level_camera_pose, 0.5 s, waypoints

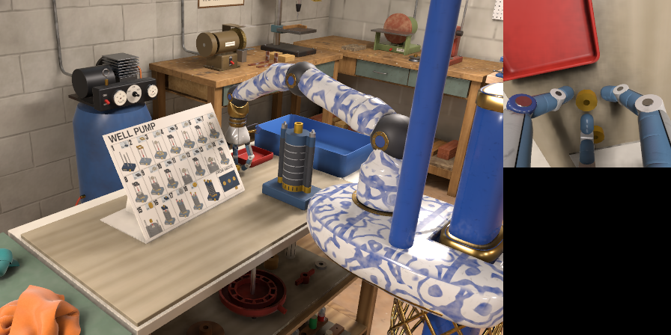R -22 704 1638, 1 100 0, 12 0 -99, 39, tips 0 -27 146, 24 14 147, -24 13 147. Base. Camera 737, 2 40 92, 100 -4 0
R494676660501600500512500401039t500500500i500500500m500500500 B500500500

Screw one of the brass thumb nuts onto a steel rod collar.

R494677660501600500511500401023t500507500i493496500m507496500
